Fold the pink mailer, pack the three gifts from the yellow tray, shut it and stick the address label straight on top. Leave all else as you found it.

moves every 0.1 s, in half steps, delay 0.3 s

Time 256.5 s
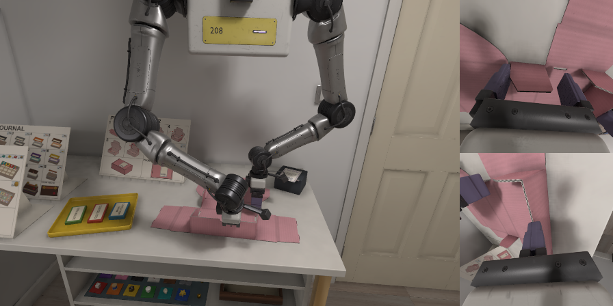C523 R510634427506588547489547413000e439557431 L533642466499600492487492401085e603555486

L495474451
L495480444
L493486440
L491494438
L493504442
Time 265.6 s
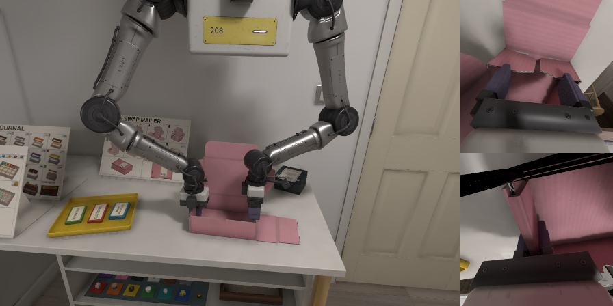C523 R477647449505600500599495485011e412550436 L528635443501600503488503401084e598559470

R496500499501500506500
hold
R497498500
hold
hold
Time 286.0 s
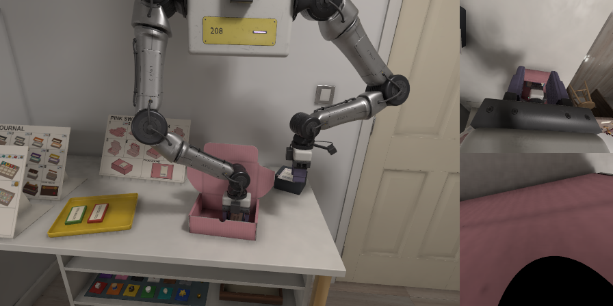C523 R513648447500600500599500486065e444559436 L564604447500600500485500401040e637534474

R380438487500490500500e380452467
R368458485500490500500
R362472486500490500500
R361482488502490501500
R358488488502490501500
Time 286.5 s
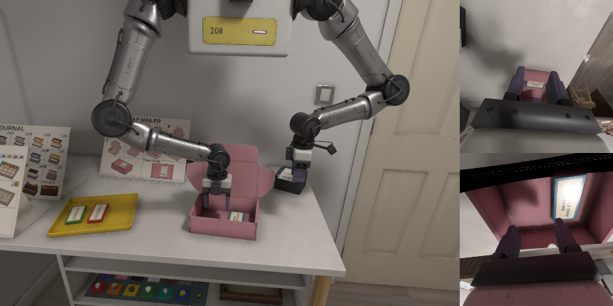C523 R489630444500600500600500494062e416549428 L564604447500600500485500401040e637534474

R359490491500490500500
R360490497500490500500
R360490499500490500500
R363490502500490500500
R361490508500490500500
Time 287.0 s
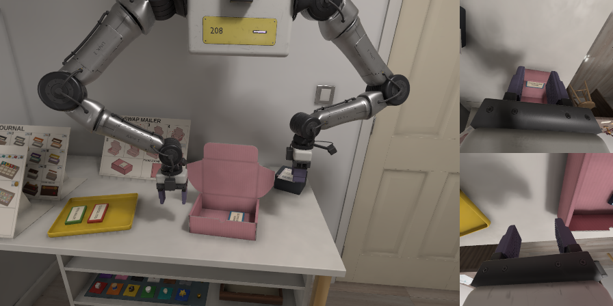C523 R451626442500600500600500503062e388530430 L564604447500600500485500401040e637534474

R362490511500490500500
R361490515499490502500
R364490517499490502500
R363492522500490500500
R363500522500490500500
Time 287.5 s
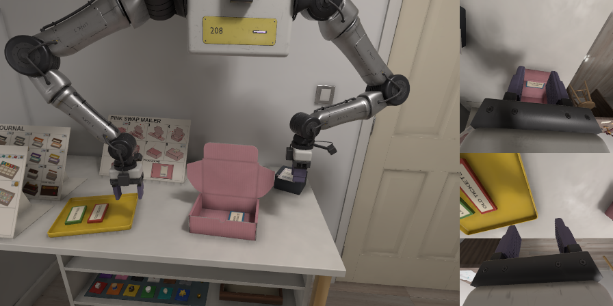C523 R414623444500600500599500513062e369509440 L564604447500600500485500401040e637534474

R365512523500490500500
R373536522500490500500
R391558518500490500500
R430574513500492500500
R468574506500494500500
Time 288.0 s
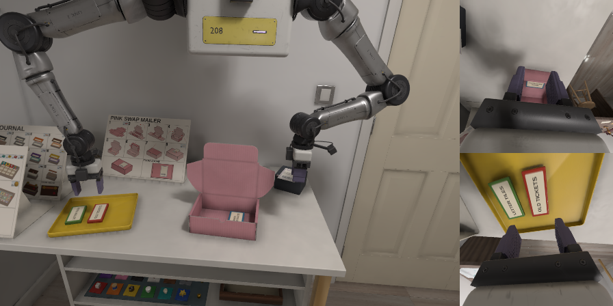C523 R378626450500600500598500522062e363499449 L564604447500600500485500401040e637534474

R493548502
R500518500
hold
hold
R498520499
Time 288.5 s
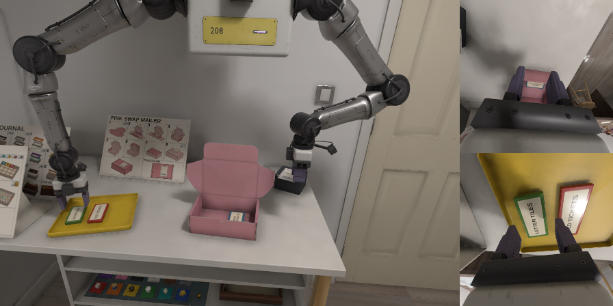C523 R368640452501600500596499527062e368512451 L564604447500600500485500401040e637534474

R494538498
R500544500
R500538500500500503497
R500530500
R500520500
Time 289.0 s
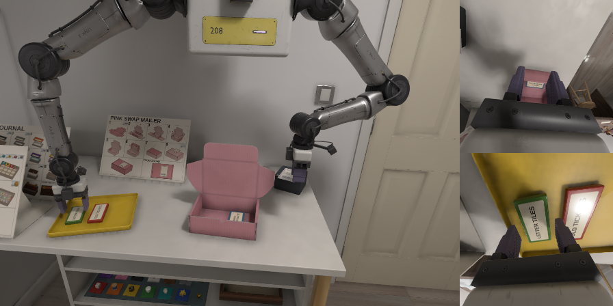C523 R367646451501600500596499526062e372518452 L564604447500600500485500401040e637534474

hold
R500502500500500500497
hold
R500500500500498500497
hold
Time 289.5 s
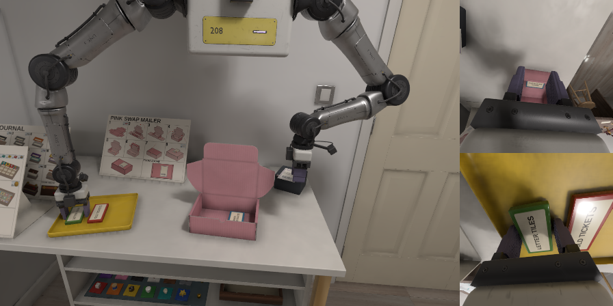C523 R367650451500600500596500526056e375523452 L564604447500600500485500401040e637534474

R500500500500500500497
R500500500
hold
hold
hold
hold
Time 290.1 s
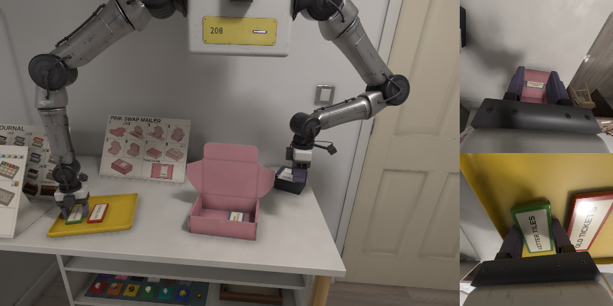C523 R367650451500600500596500527051e375523452 L564604447500600500485500401040e637534474

R516472495500504500500
R539446492498506499500
R572436484498510499500
R608444484501512498500
R628456479501512498500
R631464479500512500500
R634472481500512500500
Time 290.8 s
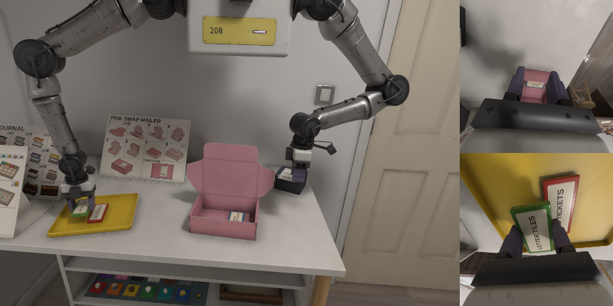C523 R382639449500600500598500521051e369512446 L564604447500600500485500401040e637534474

R636476483500512500500
R638480487501512498500
R638484494501512498500
R638488497500512500500
R639492502500512500500
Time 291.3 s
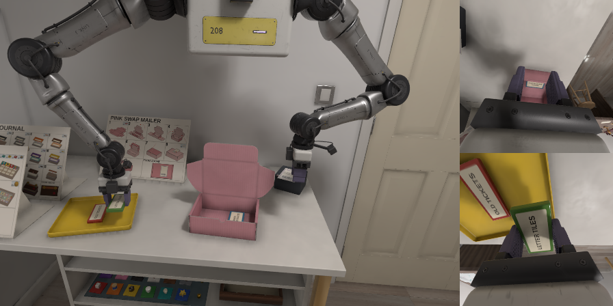C523 R417631444500600500600500510051e374516438 L564604447500600500485500401040e637534474

R638494507500512500500
R637496508500512500500
R637498511500514500500e587572481
R636500513500514500500
R636500515501512498500
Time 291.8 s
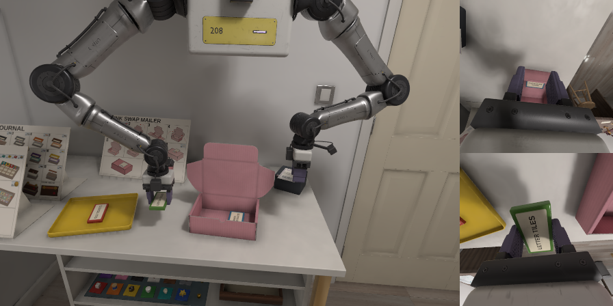C523 R454629445500600500600500498051e390534433 L564604447500600500485500401040e637534474

R632500517501510498500
R611502516500510500500
R586502512498508499500
R547502508
R516500502500502500500
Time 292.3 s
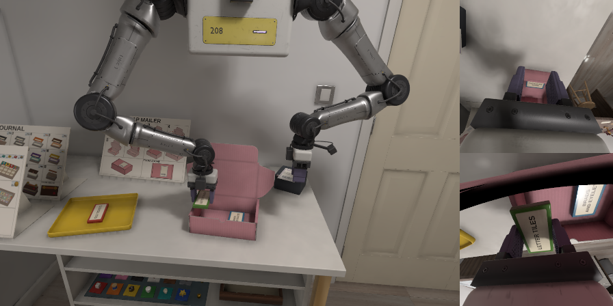C523 R489629449500600501599500487051e416550432 L564604447500600500485500401040e637534474

hold
hold
hold
hold
R498500499
hold
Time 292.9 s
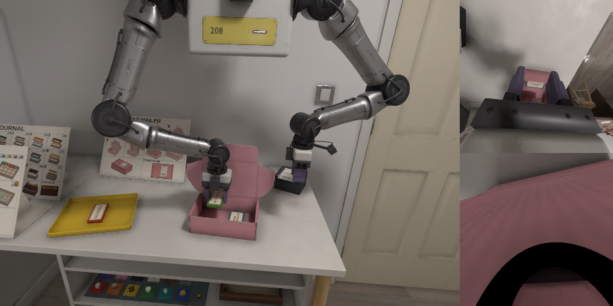C523 R495629450500600500599500485051e421553433 L564604447500600500485500401040e637534474

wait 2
R500524500500500500490
R500550500
R499562502
R500560500
R498558499
R500556500
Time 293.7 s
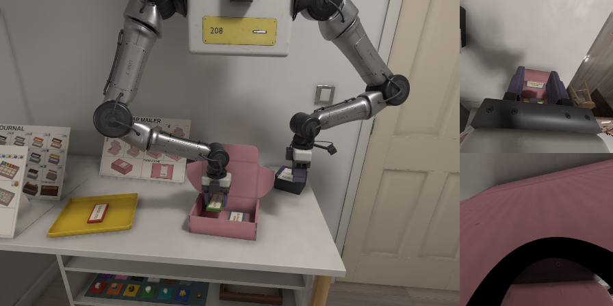C523 R495636450500600501599500485051e424554434 L564604447500600500485500401040e637534474

R500540500
R500522500
R500510500
R500504500500500500510
R500502500
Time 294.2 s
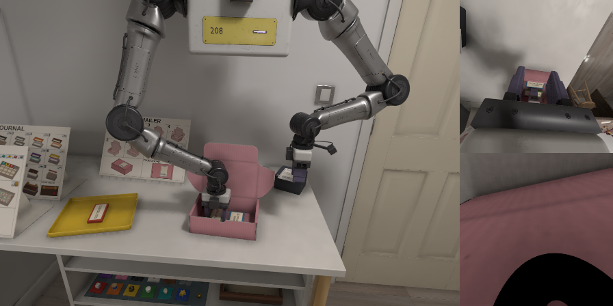C523 R495649450500600500599500485050e429557437 L564604447500600500485500401040e637534474

hold
hold
hold
hold
hold
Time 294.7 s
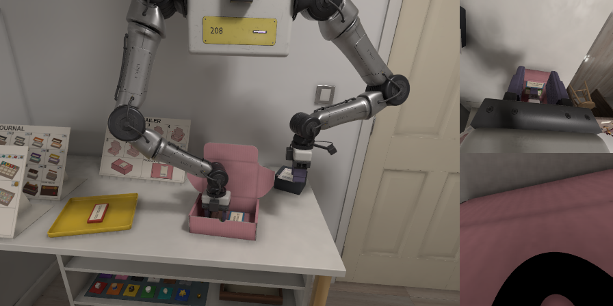C523 R495651450500600500599500485058e429557437 L564604447500600500485500401040e637534474

hold
R500466500500498500500
R500428500500494500500
R498396499500492500500
R490388500500490500500
R445422503499490502500
R392470506499490502500
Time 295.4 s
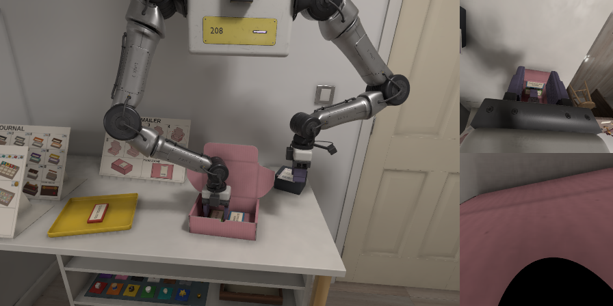C523 R495640450500600500599500488060e423554434 L564604447500600500485500401040e637534474

R364502507502490501500e396446502
R362512506500490500500e401440505
R368514505500490500500
R366516509500490500500
R366518509500490500500
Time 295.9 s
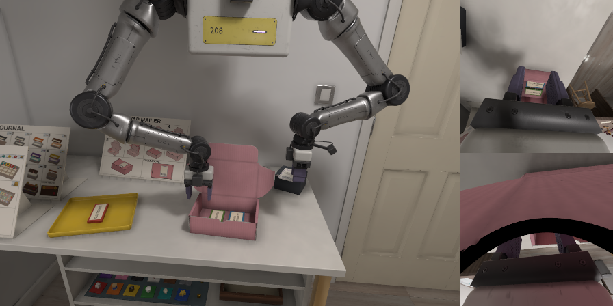C523 R473628451500600500600500496060e400542433 L563604447500600500485500401040e637534474

R367518507500490500500
R368518505500490500500
R365518506500490500500
R367518507500490500500
R367518507500490500500
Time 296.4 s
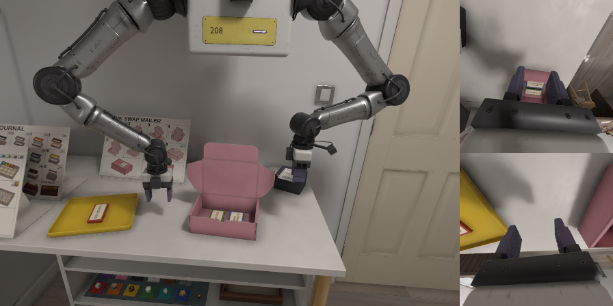C523 R437632453500600500600500506060e381526439 L564604447500600500485500401040e637534474

R367518507500490500500
R371518508500492500500
R390514507500492500500
R414510505500494503500
R453506502
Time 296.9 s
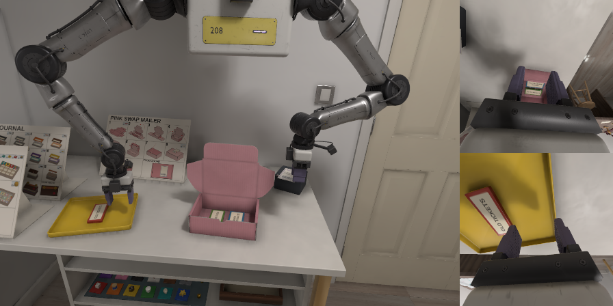C523 R401637454501600500599499515060e371515445 L564604447500600500485500401040e637534474

R486504499500498500500
hold
hold
hold
hold
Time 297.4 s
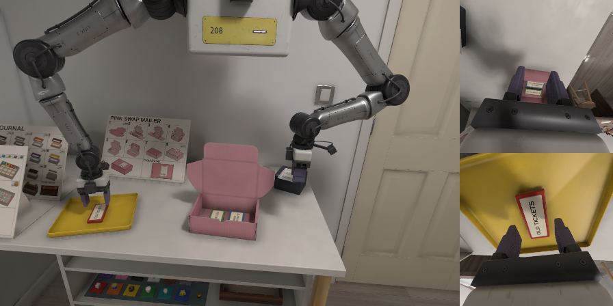C523 R386639455500600500598500519060e370513448 L564604447500600500485500401040e637534474

R503500500
hold
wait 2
R497520500
R496538502
R499544502
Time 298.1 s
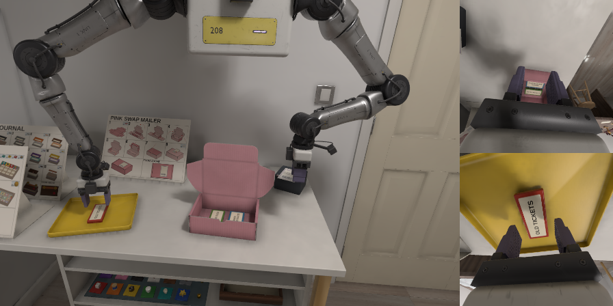C523 R386639455500600500598500519060e370513447 L564604447500600500485500401040e637534474

R500538500500500500497
R498528499
R500518500
R499510502
R500504500500500500497
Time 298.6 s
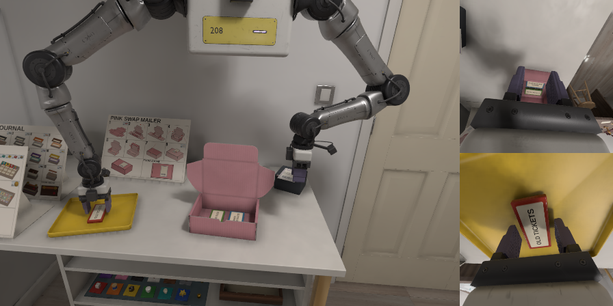C523 R386649455500600500598500519060e375522448 L564604447500600500485500401040e637534474

R498500499
R498500499500500500497
hold
R500500500500500500497
hold
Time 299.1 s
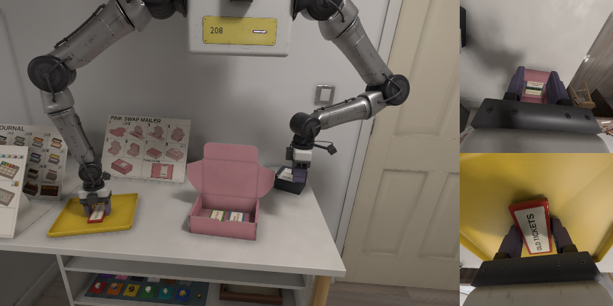C523 R386650455500600501598500519051e376523449 L564604447500600500485500401040e637534474

R500500500500500500497
hold
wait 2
R516472495500504500500
R537444491500506500500
R572440481500508500500
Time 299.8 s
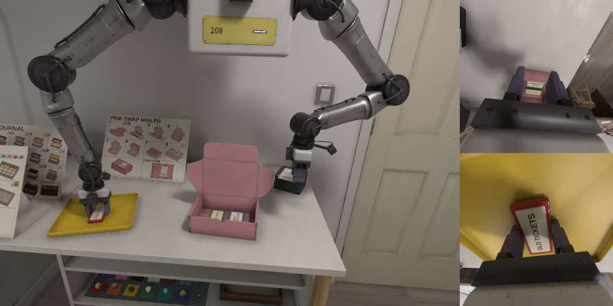C523 R385650455500600500598500519049e376523449 L564604447500600500485500401040e637534474

R607450478500510500500
R629462472500512500500
R630470471500512500500
R633476473500510500500
R634478479500510500500e543542460
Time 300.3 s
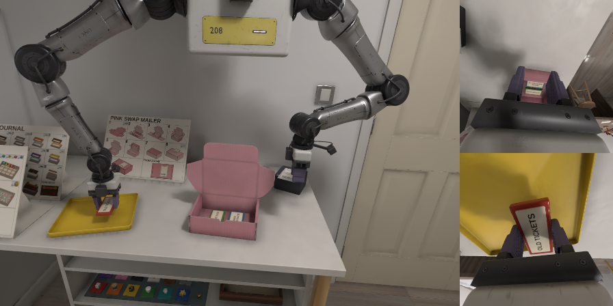C523 R403638451500600500599500512049e374517441 L564604447500600500485500401040e637534474

R635480484500512500500
R634480489501512498500
R634478499501512498500
R635478504500510500500
R636480510500510500500
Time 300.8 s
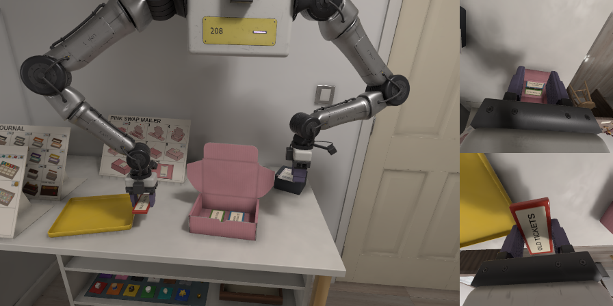C523 R439632445500600500600500502049e385528432 L564604447500600500485500401040e637534474

R634482511498512499500
R634484516500512500500
R630492518500510500500
R608508514500508500500
R573522510500508500500
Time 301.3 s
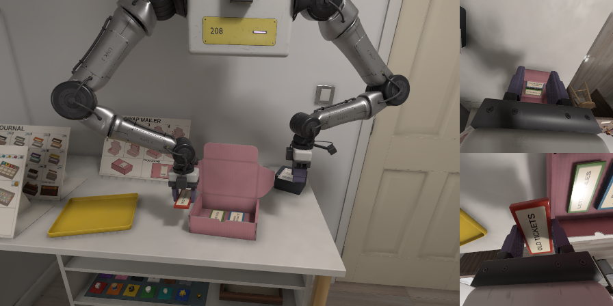C523 R475626447500600500600500491049e407545429 L564604447500600500485500401040e637534474

R535520504
R512508501
hold
hold
hold
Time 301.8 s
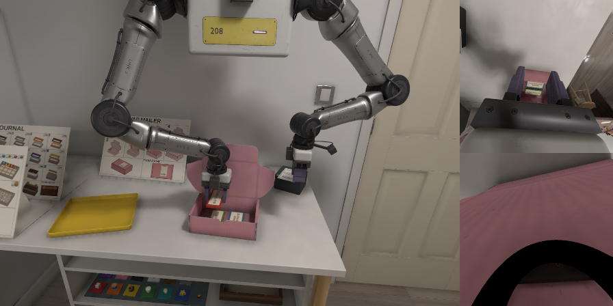C523 R495629450499600500599501485049e422552431 L564604447500600500485500401040e637534474

hold
R497500500
hold
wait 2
R500532500500500500490
R500564500500500500490
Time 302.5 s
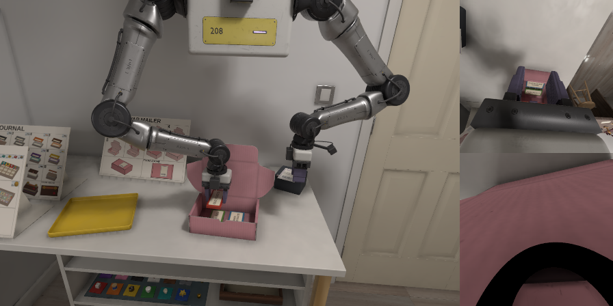C523 R495629450500600500599500485049e422552431 L564604447500600500485500401040e637534474

R499578502500500500490
R498572499
R500550500
R500526500
R500510500
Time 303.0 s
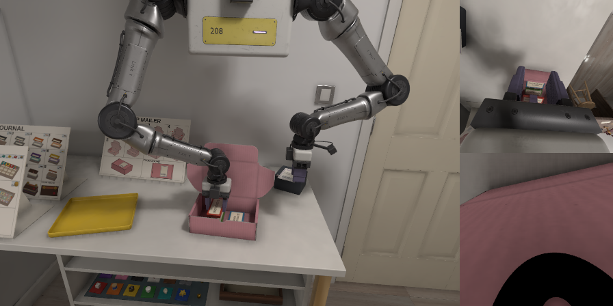C523 R495642450500600500599501485048e427555434 L564604447500600500485500401040e637534474

R498504499500500500511
R500502500
hold
hold
hold
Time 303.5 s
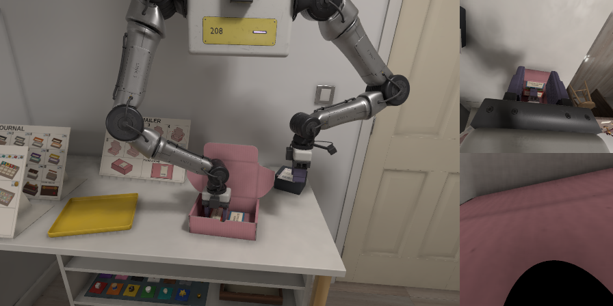C523 R495648450500600500599500485059e429556435 L564604447500600500485500401040e637534474

hold
R500466500e486490485 L500494500
R500428500 L500486500
R500394497 L498480499
R500372500 L500476500
R501362498 L500474500
R500362500 L500474500
